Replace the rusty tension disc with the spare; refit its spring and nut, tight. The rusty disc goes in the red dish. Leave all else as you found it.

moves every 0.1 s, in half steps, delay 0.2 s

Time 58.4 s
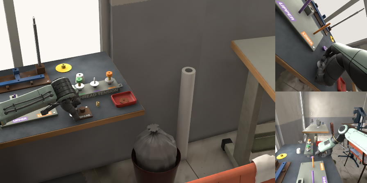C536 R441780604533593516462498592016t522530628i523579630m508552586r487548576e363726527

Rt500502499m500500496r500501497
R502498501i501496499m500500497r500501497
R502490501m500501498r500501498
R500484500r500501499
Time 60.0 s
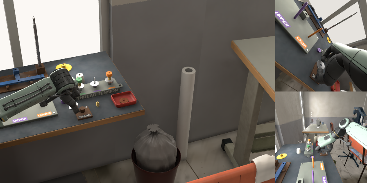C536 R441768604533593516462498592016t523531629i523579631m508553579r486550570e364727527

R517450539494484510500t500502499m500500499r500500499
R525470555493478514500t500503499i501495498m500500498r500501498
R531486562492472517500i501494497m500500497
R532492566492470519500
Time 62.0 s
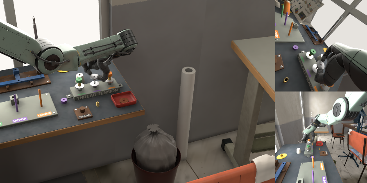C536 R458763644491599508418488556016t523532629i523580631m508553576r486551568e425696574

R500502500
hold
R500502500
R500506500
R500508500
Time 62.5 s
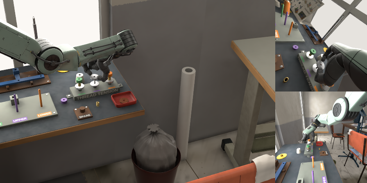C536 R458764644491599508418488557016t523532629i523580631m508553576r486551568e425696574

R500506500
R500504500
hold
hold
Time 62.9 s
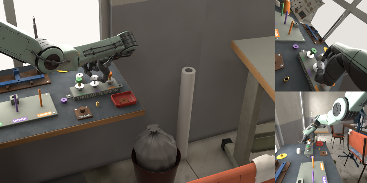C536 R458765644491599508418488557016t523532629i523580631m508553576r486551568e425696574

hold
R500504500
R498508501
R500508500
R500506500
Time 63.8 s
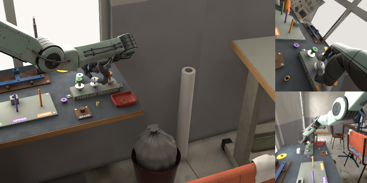C536 R458768644491599508418488557016t523532629i524580631m508553576r486551568e425695575

hold
R500508500
R498518501
R500518500
R500514500
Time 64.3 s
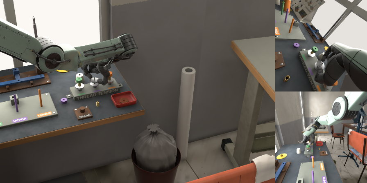C536 R458769644491599508418488557016t523532629i523580631m508553576r486551568e426695575

R500508500
Rt499502499
hold
hold
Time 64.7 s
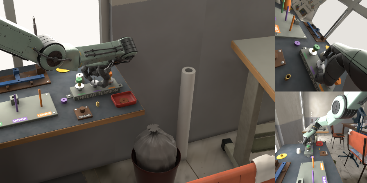C536 R458772644491599508418488557015t523532628i523580631m508553576r486551568e427694576

Rt499501500i500497499
Rt501500500i500499500
Rt500499500i500501500
hold
Rt500498500i500502500
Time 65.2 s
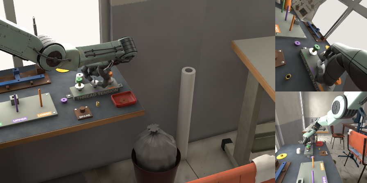C536 R458772644491599508418488557016t523532628i523580631m508553576r486551568e426694576

Rt500498500i500502500
Rt500493502i499505500m500500501r500500501
Rt499490502i499506499m500499506r500498506
Rt499492501m500498509r500499506
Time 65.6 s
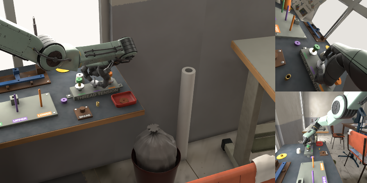C536 R458772644491599508418488557018t523531628i523582631m508553576r486551568e426694576

Rt499499500m500499509r500499507
Rt500502499m500500507r500499506
Rr500499505
Rm500501503r500499503
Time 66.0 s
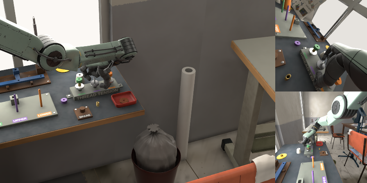C536 R458772644491599508418488557028t522522629i522588630m508552585r486550574e427694576

hold
Rr500500501
R500494500
R500482500
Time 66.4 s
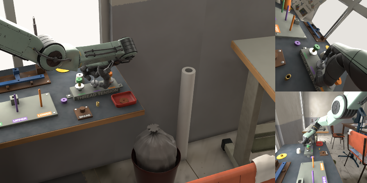C536 R458772644491599508418488557027t522524628i522588630m508553589r487548579e427694576

R500474500
R498474499
R498480501
R500490500
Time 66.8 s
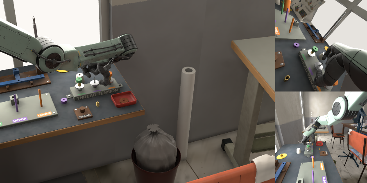C536 R458768644491599508418488557027t522524628i522588630m508553590r487549580e426695575

hold
hold
hold
Rt500500502i500501503
Rt500495510i498509512
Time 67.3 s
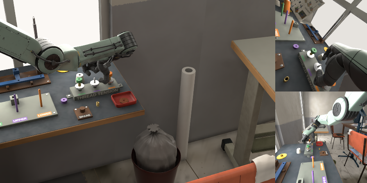C536 R458766644491599508418488557027t522524629i522588630m508553590r487549580e425696574

Rt500482518i497522518
Rt501469517i498529515
Rt499470509i500522507
Rt498482501i501511500
Rt497492498i500505498
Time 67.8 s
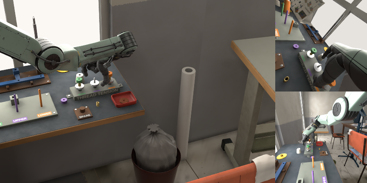C536 R458766644491599508418488557065t523500649i519617650m508553590r487549580e425696574

Rt498497499
hold
hold
R500484500t500509501i500499500
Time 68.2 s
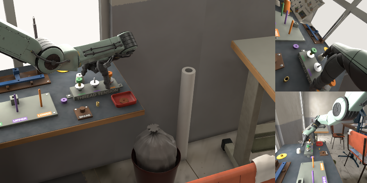C536 R458766644491599508418488557080t520487647i520620650m508553590r487549580e425696574

R500466500t500512501i500495500
R500452494499502498500t500514501i500493500
R500448485501504498500t500511500i500496498
R500464477504510493500t500511500
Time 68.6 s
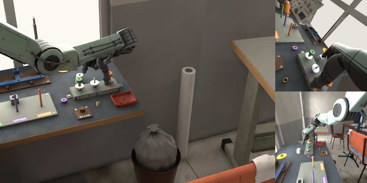C536 R458761644492599508418489557067t520497649i520612652m508553590r487549580e424697574

R503484472505518488500t500511500i500496499
R503494466507524486500t500511500i500493500
R503498458508526483500t500511500i500490500
R502502454509526481500t500510500i500489500
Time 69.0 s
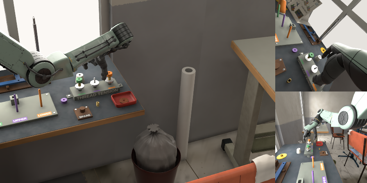C536 R459754639500599512424492565051t520511649i520608650m508553590r487549580e418705567

R502502454509526481500t500509500i500489500
R501504458509526481500t500501500i500489500
R504508460508528481500t500501500i500495500
R503512464508526481500t500502500i500495500
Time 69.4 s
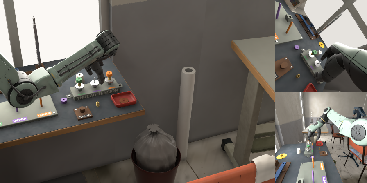C536 R460754628520596517440498580031t520522649i520592650m508553590r487549580e402718551

R501516467509526481500
R501530471506520484500t500501500
R502552477t500505499i500493499m500500497r500500498
R504558484499502498500t499500500i500499500m500499500r500499500
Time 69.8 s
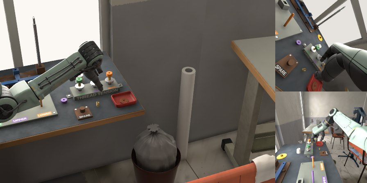C536 R461757622534592518455499589028t520524649i520588650m508553590r487549580e391723544

R502548493t499500500m500500501r500500501
R499530498t500499500r500500501
hold
Ri499501500
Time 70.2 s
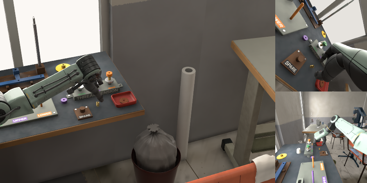C536 R462768619536592517457500590026t519525649i520587650m508552589r487548580e386724540

hold
hold
R501510502t500503500i500496500
R499518502t500504500i501495500
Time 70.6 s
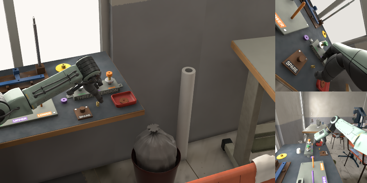C536 R462768619536592517457500590026t520525648i519588650m508553590r487548580e385724540

R499524502i501495500
R499530502t500503500i501495500
R500526500t500503500i500495500
R500520500
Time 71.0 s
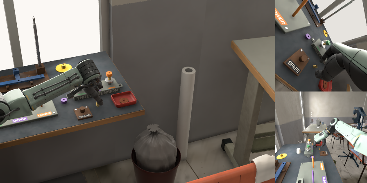C536 R462773619536592517457500590020t520529648i520583650m508553590r487548580e385725540

R500510500t500503500i500498500
Rt500501500i500498499
Rt500504499i501494498m500500497r500500498
Rt500501500i500501500m499500500r500499500
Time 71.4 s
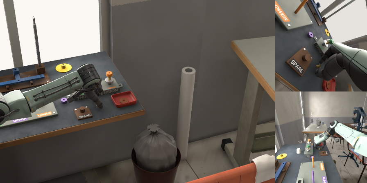C536 R462776619536592517457500590015t520532648i521578650m508553590r487548580e385725540

Ri500500501m499500500r500499500
R499500498t499498501i499503501m500500502r500500501
Rt500502501i500498501
Rt500504500i500495500
Rt500506500
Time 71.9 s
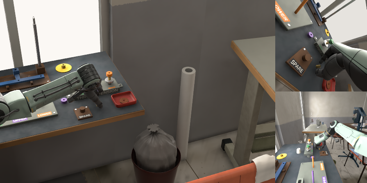C536 R462776619536592517457500590013t520533648i521578650m507553589r487548579e385725540

Rt500506500i501494500
Ri501495500
Rt500504500i501495500
Rt499505500i500494500
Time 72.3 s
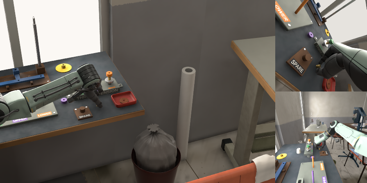C536 R462776619536592517457500590006t520538649i521573650m508553590r487548580e385725540

Rt499503500i500496500
Rt500504498i500496498m500500499r500500499
Rt501504498i501496498m500499496r500500497
Rt501508498i501493498r500500496
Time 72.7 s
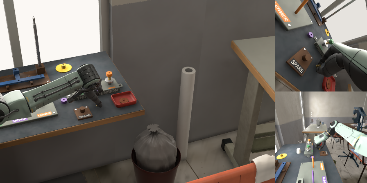C536 R462776619536592517457500590001t519541649i521569651m508553590r487548580e385725540

Rt501507499m500500496
Rm500500496r500500497
Rm500500496r500501497
R498500501i501493498m500500497r500501497
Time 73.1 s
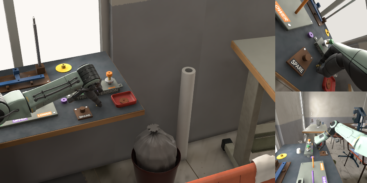C536 R462776619536592517457500590000t519542649i522568651m508552585r487548576e385725540

Rt501507498m500501497
R500498500r500501498
R500486500
R500470500
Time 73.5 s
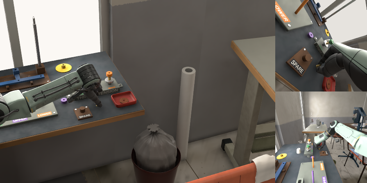C536 R462776619537592517457500590000t519542649i522568651m508552582r486549573e385725539

R500448500
R501428502
R496418518
R493420537
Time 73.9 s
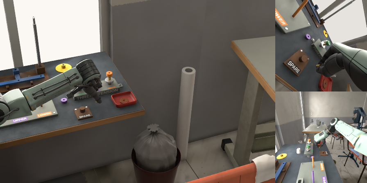C536 R462767619537591517457500590000t519542649i522568651m508553580r486550571e385724540

R486446566
R482478589
R482502589
R485512576
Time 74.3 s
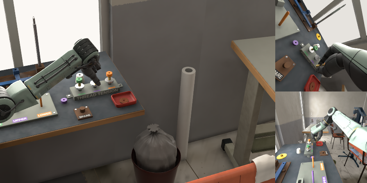C536 R460753630537592517457501590000t519542649i522568651m508553580r486550571e390722547

R491522546
R496526516
R499518502
hold
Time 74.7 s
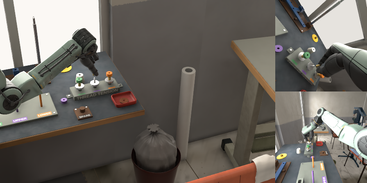C536 R457756643536592516457501590000t519542649i522568651m508553580r486550571e392721552

hold
R501502498
hold
R502504499
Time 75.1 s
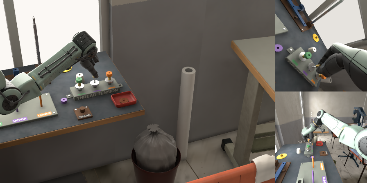C536 R457758644536592517457500590000t519542649i522568651m508553580r486550571e392721552

R502506499
R500508500
R500508500
hold
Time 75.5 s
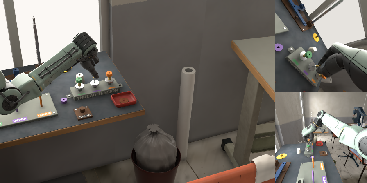C536 R457759644536592517457500590000t519542649i522568651m508553580r486550571e392721551

hold
hold
R500504500
R498508501
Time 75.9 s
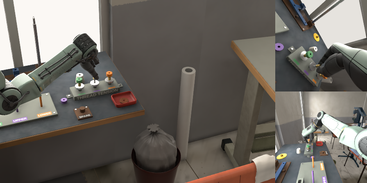C536 R457760644536592517457500590000t519542649i522568651m508553580r486550571e392721551

R498514501
R500518500
R499520498
R499516498
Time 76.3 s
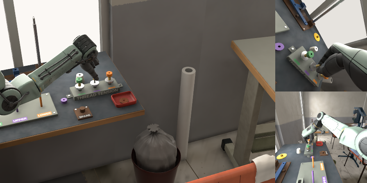C536 R457762644536592517457500590000t519542649i522568651m508553580r486550571e391721551

R500510500
Rt502506499i501492498
hold
hold
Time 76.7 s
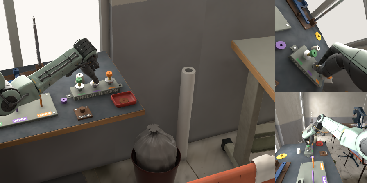C536 R457765644537592517457500590000t519542649i522568651m508553580r486550571e391721551

Rt501505499i501494498
Rt500502499i500498499
Rt500500499i500501500
Ri500501500
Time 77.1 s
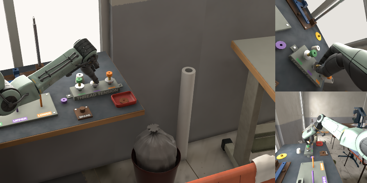C536 R457765644537592517457500590000t520541649i522567651m508553580r486550571e391721551

Rt500499500i500501500
Ri500502500
Rt500497500i499504500
Rt500494500i499509499m500500502r500499503
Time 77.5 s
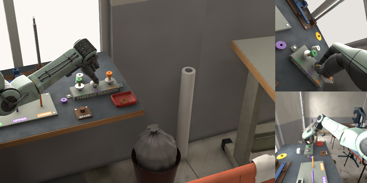C536 R457765644536592517457500590002t519540649i521569651m508553580r486550571e391722551

Rt500492500i498513499m500499506r500499505
Rt500491500i498513499r500499506
Rt500493500i499508500m500500506r500499505
Rt500496500m500500503
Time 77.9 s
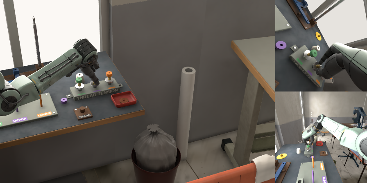C536 R457765644536592517457500590011t519534649i521577650m508553583r487549574e391722551

Rt500499500i500500501m500500503r500500502
Ri500499500
R500496500
R500480500
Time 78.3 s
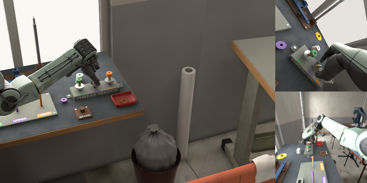C536 R457765644536592517457500590021t519528649i520585650m508552589r487548579e391722551

R498464499
R493452487497496503500
R485450475494488508500
R477466459491480513500
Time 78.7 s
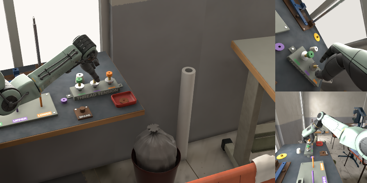C536 R456758642536592517456501590021t519528649i520584650m508552589r487549579e392721551

R469486446486474516500
R460496444484472519500
R454498450482470519500
R446500460482470519500
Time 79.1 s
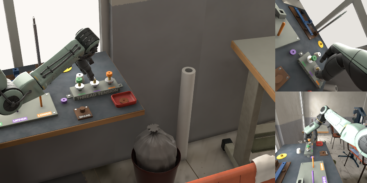C536 R450754633525596514443502582021t519528649i520584650m508552589r487549579e394721551

R439500473482470519500
R439506481482470519500
R445518486484472519500
R456542491489482513500
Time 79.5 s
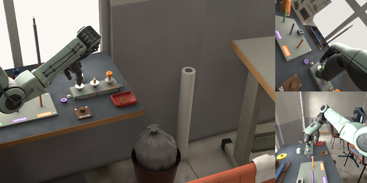C536 R437754625509599506425503567021t519528649i520584650m508552589r487549579e395720552

R469562494494492508500
R482560496
R496544499
R500522500
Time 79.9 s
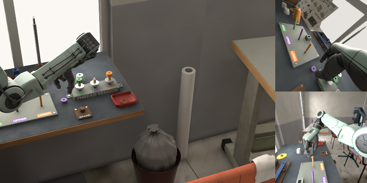C536 R428764623500600500418500557021t519528649i520584650m508552589r487549579e394720553

R500506500
hold
hold
R500512500
R500524500
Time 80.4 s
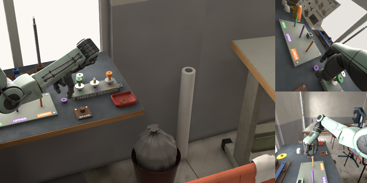C536 R428768623500600500418500557021t519528649i520584650m508552589r487549579e393721552

R498528501500498500500
R498526501
R500520500
R500516500
